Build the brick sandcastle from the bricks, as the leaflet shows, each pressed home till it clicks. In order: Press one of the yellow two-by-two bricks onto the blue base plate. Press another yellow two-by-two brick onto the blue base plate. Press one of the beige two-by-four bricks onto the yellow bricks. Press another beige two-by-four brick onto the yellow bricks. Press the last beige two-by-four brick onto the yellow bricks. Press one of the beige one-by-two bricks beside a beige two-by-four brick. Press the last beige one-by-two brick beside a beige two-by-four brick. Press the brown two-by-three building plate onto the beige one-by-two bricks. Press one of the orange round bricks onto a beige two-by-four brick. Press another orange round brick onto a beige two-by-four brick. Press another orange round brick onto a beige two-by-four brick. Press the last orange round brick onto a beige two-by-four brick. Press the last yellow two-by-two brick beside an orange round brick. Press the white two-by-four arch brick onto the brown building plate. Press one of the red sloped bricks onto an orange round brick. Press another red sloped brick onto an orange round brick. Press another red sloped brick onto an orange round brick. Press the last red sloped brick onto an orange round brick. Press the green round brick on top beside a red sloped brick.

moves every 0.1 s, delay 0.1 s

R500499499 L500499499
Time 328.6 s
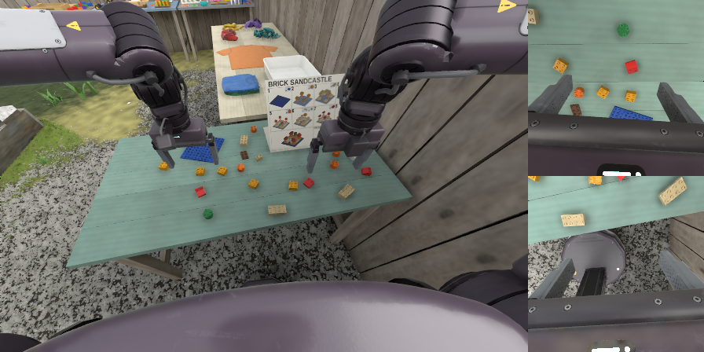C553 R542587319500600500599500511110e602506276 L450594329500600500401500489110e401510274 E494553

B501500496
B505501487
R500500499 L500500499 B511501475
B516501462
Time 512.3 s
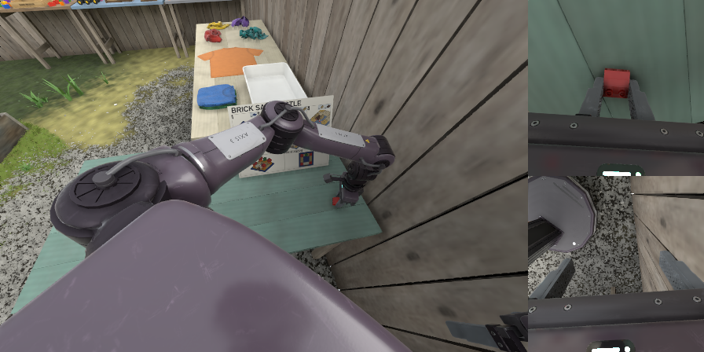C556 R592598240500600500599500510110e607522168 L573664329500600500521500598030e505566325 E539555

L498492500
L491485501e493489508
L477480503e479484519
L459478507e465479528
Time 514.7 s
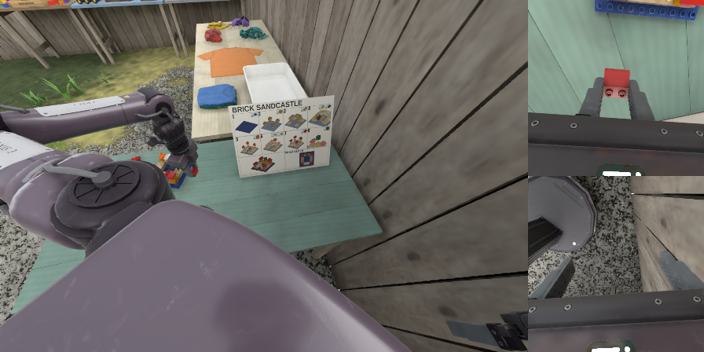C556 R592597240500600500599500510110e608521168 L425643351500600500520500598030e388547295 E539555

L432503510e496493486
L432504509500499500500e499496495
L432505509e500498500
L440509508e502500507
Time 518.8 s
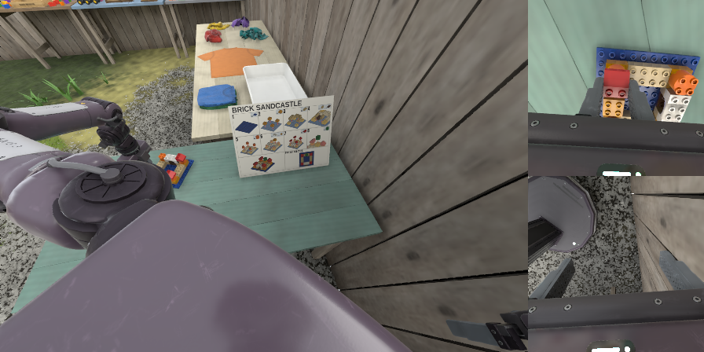C556 R592597240500600500599500510110e608521169 L377652358500600500519500598030e387545295 E539555

L500500499
hold
hold
L501500498500500500515
hold
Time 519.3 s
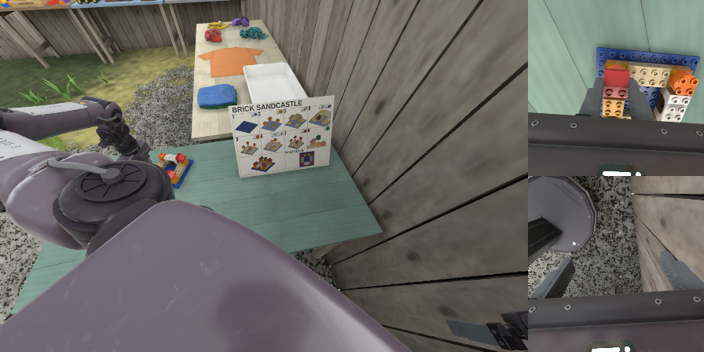C556 R593597240500600500599500510110e608521168 L377652358500600500519500598030e388545294 E539555

hold
L500500499
L500497499
L500487499
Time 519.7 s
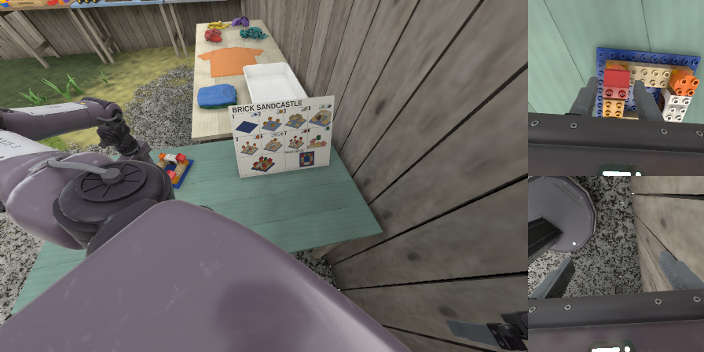C556 R593597240500600500599500510110e608521168 L378653358500600500519500598045e388545294 E539555

L500476499e497498491
L500471499
L500473499
L500484498
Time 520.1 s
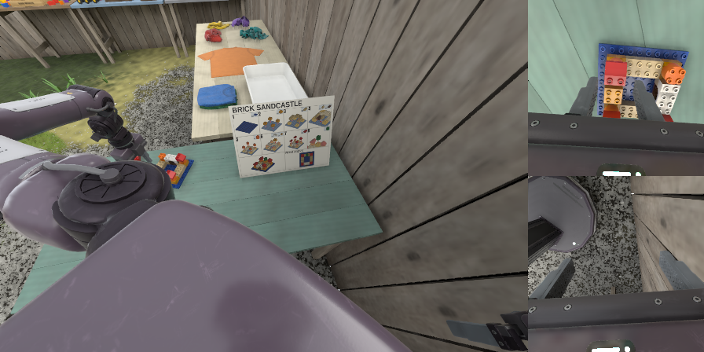C556 R593597240500600500599500510110e608522168 L378643358500600500519500598045e387544291 E539555

L500494499
hold
hold
hold
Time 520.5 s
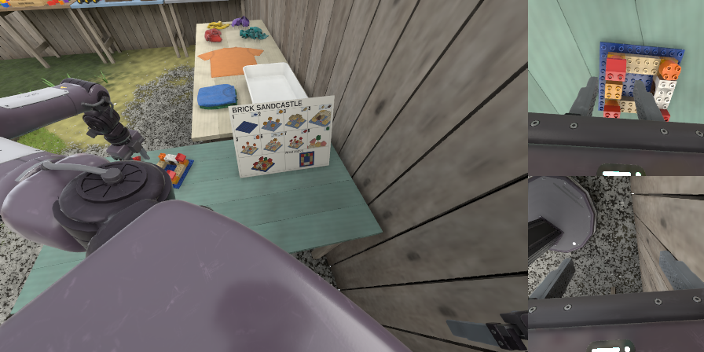C556 R593597240500600500599500510110e608521168 L377640358500600500519500598045e387543290 E539555

B496505503
B489514510
B481524517
B474532523
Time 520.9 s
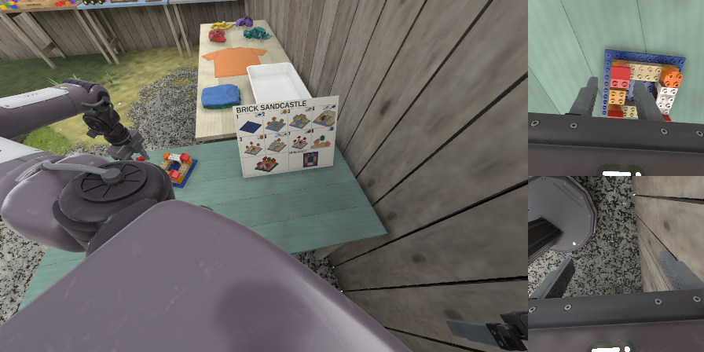C556 R592598240499600500599501510110e607522167 L376639358499600500519500598045e386543291 E539555

B467540528
B463545532
L500500500 B461547535
B460548535
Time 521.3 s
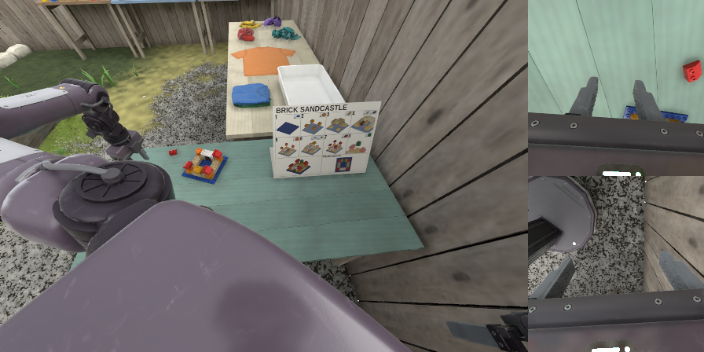C556 R592597240500600500599500510110e611522166 L377640357500600500519500598045e391542291 E539555

B461547534
B463544532
B467539529
B473533524
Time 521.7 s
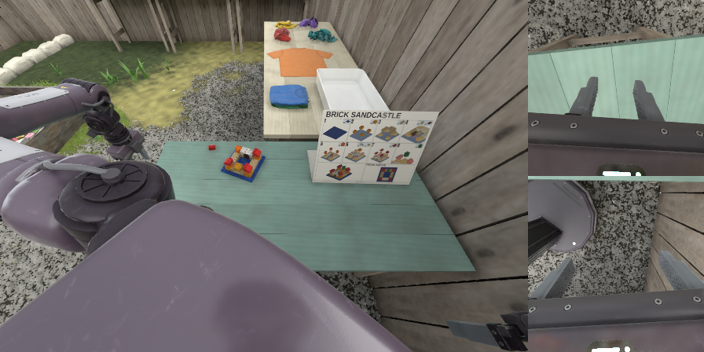C556 R593597240500600500599500510110e612522166 L378641358500600500519500598045e391543291 E539555

B479526519
B487516512
B495507505
L503498499
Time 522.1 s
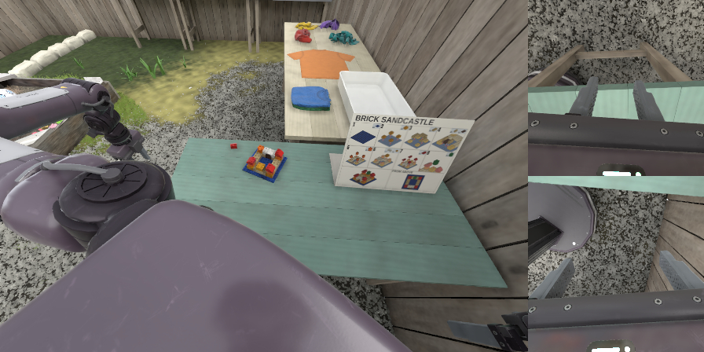C556 R594597240501600500599499510110e611522168 L379641358500600500519500598045e389543290 E539555

hold
hold
hold
hold
